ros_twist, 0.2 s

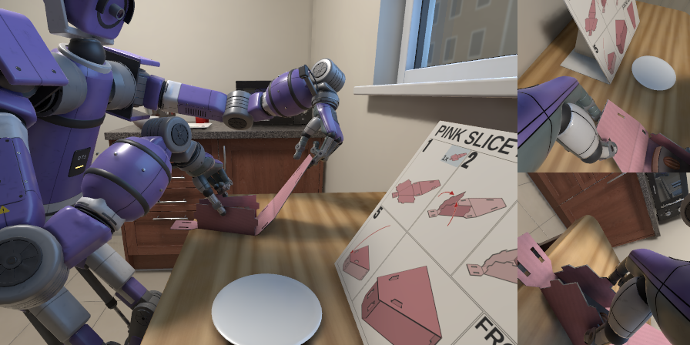R 392 23 58, 50 7 -86, -14 99 0, 41, tips 15 8 124, 15 85 125, 6 43 75, -9 31 73. L 574 72 161, -57 -17 -81, -68 65 34, 12, tips 15 -28 125, 15 -66 126, 6 -44 74, -9 -31 73. Base. Camera 594 -600 310, -18 95 -26, 98 18 -1

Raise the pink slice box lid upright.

right_twist: {linear: {x: 0.000, y: 0.000, z: 0.000}, angular: {x: 0.00, y: 0.00, z: 0.00}}
right_gripper: {position: 0.040}
right_thumb: {thumb_x: 0.000, thumb_y: 0.000, thumb_z: 0.000}
right_index: {index_x: 0.000, index_y: 0.000, index_z: 0.000}
right_middle: {middle_x: 0.000, middle_y: 0.000, middle_z: 0.000}
right_ring: {ring_x: 0.000, ring_y: 0.000, ring_z: 0.000}
left_twist: {linear: {x: -0.054, y: -0.005, z: 0.033}, angular: {x: -0.16, y: -0.22, z: -0.66}}
left_gripper: {position: 0.012}
left_thumb: {thumb_x: 0.000, thumb_y: 0.000, thumb_z: 0.000}
left_index: {index_x: 0.000, index_y: 0.000, index_z: 0.000}
left_middle: {middle_x: 0.000, middle_y: 0.000, middle_z: 0.000}
left_ring: {ring_x: 0.000, ring_y: 0.000, ring_z: 0.000}
cmd_vel: {linear: {x: 0.000, y: 0.000}, angular: {z: 0.00}}
